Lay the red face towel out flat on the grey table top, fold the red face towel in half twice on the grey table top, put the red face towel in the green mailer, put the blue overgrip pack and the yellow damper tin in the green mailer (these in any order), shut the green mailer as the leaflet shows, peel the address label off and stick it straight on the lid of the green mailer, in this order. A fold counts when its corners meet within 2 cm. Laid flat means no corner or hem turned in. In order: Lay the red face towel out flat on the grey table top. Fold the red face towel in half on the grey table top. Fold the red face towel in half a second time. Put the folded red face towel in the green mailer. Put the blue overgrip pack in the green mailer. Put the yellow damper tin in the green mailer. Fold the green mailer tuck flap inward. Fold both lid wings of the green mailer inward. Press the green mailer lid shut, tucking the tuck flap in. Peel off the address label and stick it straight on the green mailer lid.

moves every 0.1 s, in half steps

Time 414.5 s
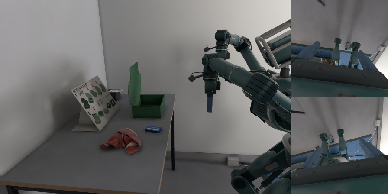C517 R606573571500600500524500597110e656536624 L570594496499600500523500597110e591553425

R500500500500500500460 L500500500500500500460
R499498485488504499460 L508498512510492494460
R496496462469512499460 L517496533526480485460
R495492448455520498460 L522490546538470478460
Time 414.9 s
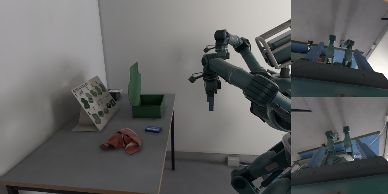C517 R605572566500599485530515594085e656537626 L572593500506599513513486598083e591554424

R495484441448524496460e505522522 L523482550541466472460
R493472441444524493460e505522522 L523470552544462469460
R489460440443528491466e505524524 L521460554545460465468
R486450444440530486500e505526524 L517450553546458461500
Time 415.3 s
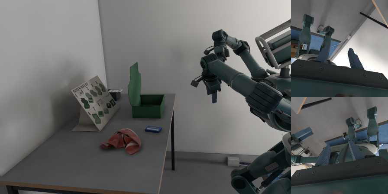C517 R603565553498584446549548573049e657542631 L577586512520586548478457587047e592559419

R485440449437532482500e507528524 L511438552545456455500
R479426458433534479500e508530527 L504426546546454449500
R475414468432536476500e509530525 L493416539548452443500
R467408482431536470500e509530523 L483408531547452439500
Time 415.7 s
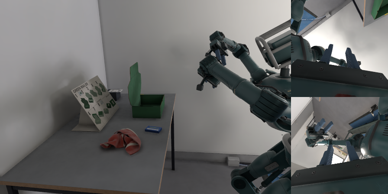C517 R598548545490549413572563528038e658548636 L577569521526553581432450554038e593564413

R462402496428536465500e509530523 L474402525548454435500
R454400512427536461500e508530520 L462398514547456429500
R449400525427534459500e508528518 L451398501548458425500
R441406542426534455500e507526516 L437402488547460418500
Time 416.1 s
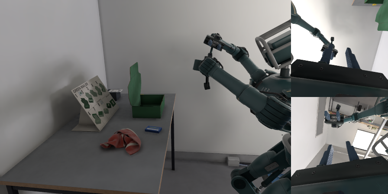C517 R587527549472503404589540476038e660554640 L568547523513510599402486514038e596568409

R436412557425532450500e507526516 L427408479548462416500
R429426570424530446500e505526513 L419418469549466413500
R424440581425528444500e504522511 L412432462549468411500
R421460587425526442500e502520511 L408448454547472408500
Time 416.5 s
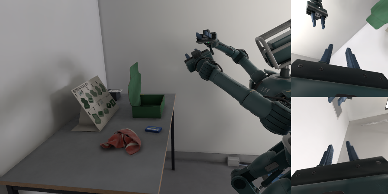C517 R572512565446469422584480450038e661559642 L550531516483476595413550497038e598571405

R420478591425524440500e498518508 L406464452547474408500
R420502591426522438500e494520507 L406486452548476406500
R420522589428522439500 L408504453548478406500
R424542581430522437500 L414524456548480406500
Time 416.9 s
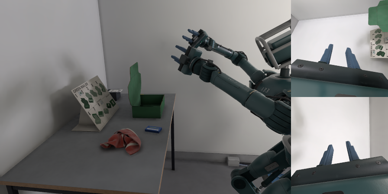C517 R555514584419465453553423466038e661562644 L530528506447470579467593513038e600570404

R431560570433520436500e487508501 L422544462546480408500
R438580556435520434500e484506498 L435562471544480407500
R447598545437520434500e484500496 L447574480541480409500
R460606532439520433500 L460588487539480410500
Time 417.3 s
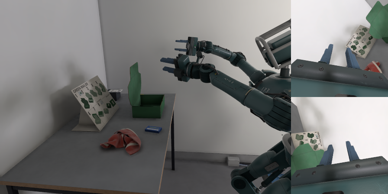C517 R542533596403492478506400507038e658563644 L516543500423494563528586543038e600568405

R469616518444520432500 L475596494534480411500
R483622504450520433500 L493604503530478412500
R497624493456520433500e480486487 L508606508525478416500
R514622483460518431500e481482485 L526606512519476418500
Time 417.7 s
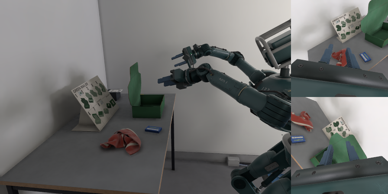C517 R540560596407535488463419545038e654561642 L516565501422533553562542566038e597566409

R526618475464520432500e477484485 L540604513514476419500
R515620462470520434500e456482476 L560604532509476424500
R491624449476518433500e425482458 L579608557504476427500
R479620440482516434500e408486444 L592608574497476430500
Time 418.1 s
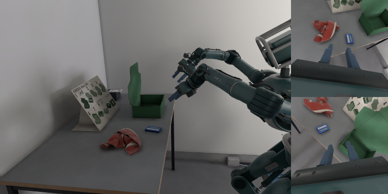C517 R542586587433574488440456567038e644558636 L530588510443570543561502579038e592562416

R479612440486516437500e404494435 L598602575492476435500
R485598441491516441500e408502428 L605590571489478440500
R490586444496514444500e411510422 L608578566486478444500
R492574447500512447500e416518417 L605566561483480447500
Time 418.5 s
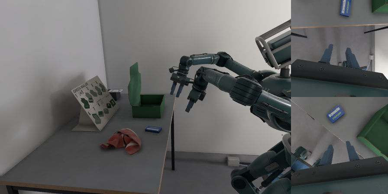C517 R539606575470595489436489576038e623558621 L553607525473592527544487589038e584557434

R490566453501510449500e420524410 L604558558480482452500
R485556456504508454500 L600550557479484458500
R482548461507508459500 L594542554478486462500e484496597
R486532472507506471500 L567528538483492474500
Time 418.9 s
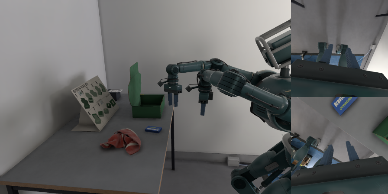C517 R536618565503600492440508580038e606565599 L574618536500600510529491595038e579556454

R494512488503502488500 L529512517492498488500
hold
R500498502
hold
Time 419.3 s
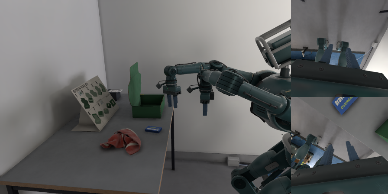C517 R536618565505600493441509580038e604567594 L576618537503600508529492595038e578556458

R498500500500500500500
hold
R500500500 B504503500
B512508501
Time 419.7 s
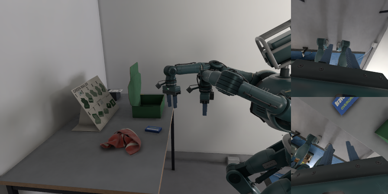C517 R535618564505600493441509580038e603567594 L575618537502600508529492595038e578556458

B520513502
B528517503
B534522504
B540526505
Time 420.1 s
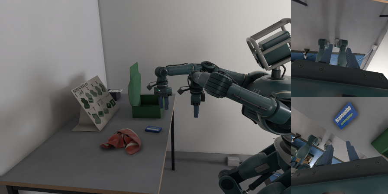C517 R522618559505600493440509579038e590567589 L563618532502600508528492596038e566556453

B545530505
B550532505
B554535506
B556536507
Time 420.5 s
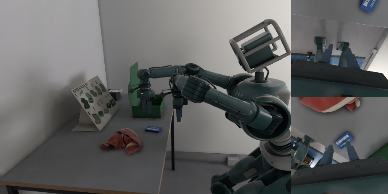C517 R494618546505600493438509578038e565567579 L535618520502600508526491596038e543556443

B557537507
B557537506
B556537506
B555536506
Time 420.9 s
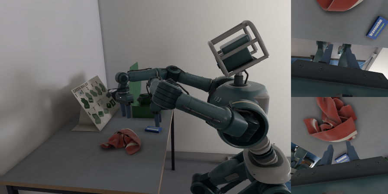C517 R465618533506600493437509577038e535567567 L507618507502600508524491597038e516556430

B552534506
B548531505
B543527505
B537524504
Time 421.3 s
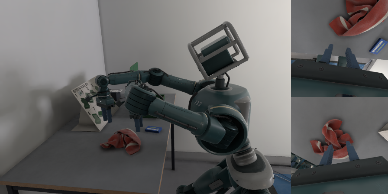C517 R442618521506600493436509576038e511567556 L484618497502600508523491597038e494556419

B531520503
B524516502
B517511502
B509505501
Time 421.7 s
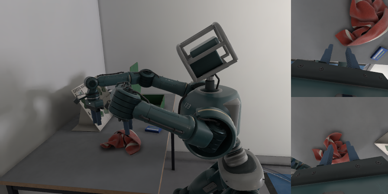C517 R431618516506600493435509576038e498567551 L473618492502600508522491597038e482556413

hold
hold
hold
hold
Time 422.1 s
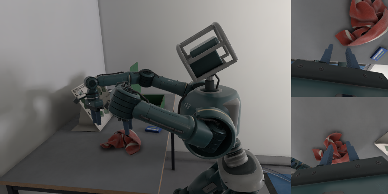C517 R431618516506600493435509576038e497567551 L474618492502600508522491597038e481556413

hold
hold
R506530499500494500500 L500530500
R513562499500488500500 L502562500
R513576499500486500500 L502574500500498500500
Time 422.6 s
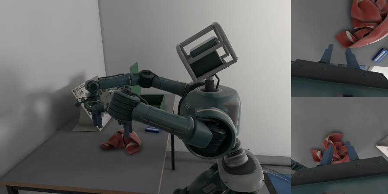C517 R432623516506600494433509574038e497570553 L473623492502600508522491597038e480559414

R513570497500486500500 L502570500
R511564496500488500500e497520512 L502564500e490522510
R508560500500492500500 L500560500e491520510
R506554501500496500500 L500554500
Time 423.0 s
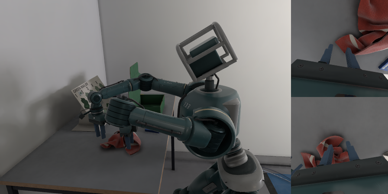C517 R435637516506600494426509567038e496575556 L474638492502600508521491597038e477564415

R502546500500498500500 L502546500
R500528500 L500526500
L500508500
hold
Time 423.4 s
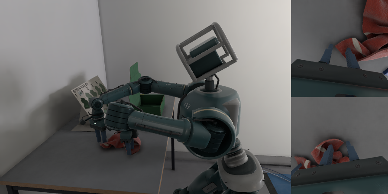C517 R435646516507600494425509566038e496578557 L474646492502600508521491597038e476567416

hold
R500504500 L500504500
R500510500 L500510500
R500514500 L500514500
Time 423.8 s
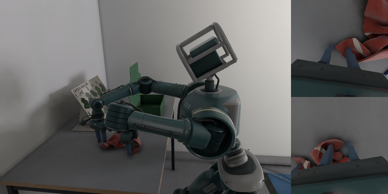C517 R435647516507600494425509566038e496579557 L474647492502600508521491597038e476568416

R500514500 L500514500
R500512498 L500510502
R500510498 L500508502
R502506498500500500493 L502506502500498500493
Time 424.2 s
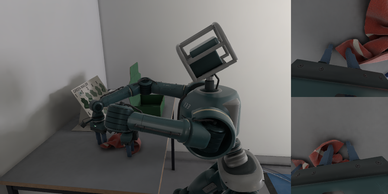C517 R435649515506600494425509566037e496580557 L474649492502600508521491597038e476569417

R505502497 L501504504
R505500495500500500486 L504504509500500500488
R505502495 L502504511
R507504495500500500490 L502504509500500500490
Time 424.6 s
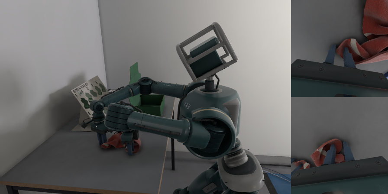C517 R436649515506600494425509566023e496580557 L474649494501600508521492597023e476569418

R508506494500500500490 L502506509500500498490
R505506495500500500494 L503506507500500500494
R508506494 L502506509
R505506495500500500495 L501506506498500500495
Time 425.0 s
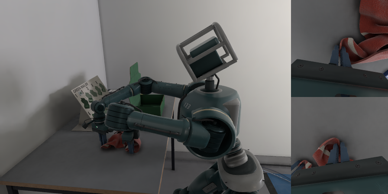C517 R438650513506600494425509566008e496580558 L475649496501600509521491597007e475569420

R505506495 L501506506
L501506504
R502508498
hold
hold
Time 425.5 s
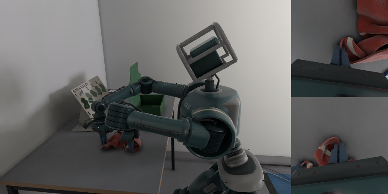C517 R439649513506600494425508566003e496580558 L475649497501600508521491597003e475570421

R509476504 L500476492500506500500
R520446511500502500500 L498446481500510500500
R529426515502506500500 L498428473498514500500
R537424517502506500500e525448532 L499426469498516502500
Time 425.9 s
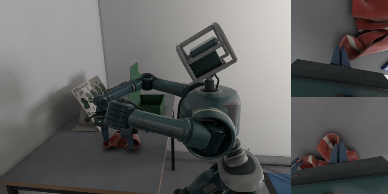C517 R443640515505600495427508567003e499574563 L475639493502600508527492596003e477566416

R545422520502506500500e534444539 L496422462498520502500
R552416524502508500500e540446542 L496418456496524501500
R555414527502508500500e544450543 L497416452496526501500
R559414530502508500500e548452542 L497416450496528501500
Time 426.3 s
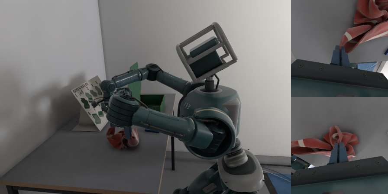C517 R453622520504600496430505571003e508562572 L474621484502600506543494590003e481559406

R563416529502510500500e550456540 L495416448496528501500
R563418529502510500500e553460539 L496418446498530502500
R565420531502510500500e555462537 L494420443498530502500
R568420534502510500500e558466536 L494422443496530501500
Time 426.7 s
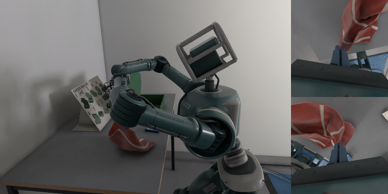C517 R467604526502600497435503576003e520553580 L473603472501600504562496579003e486555397

R570420534502510500500e560470532 L496422444496532501500
R569422532504510501500 L498424444496532501500
R570426526504510501500 L506428446496528501500
R571432520502508500500 L519432453498522502500e528480476
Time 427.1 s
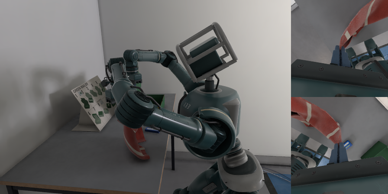C517 R482587532500600499441501581003e533547587 L473587460501600501578499563003e491552390

R575438515 L537440461498514502500
R576444507500502498500 L554444469498508502500
R578448499e545482508 L565450474
R579450495e544480506 L573452478
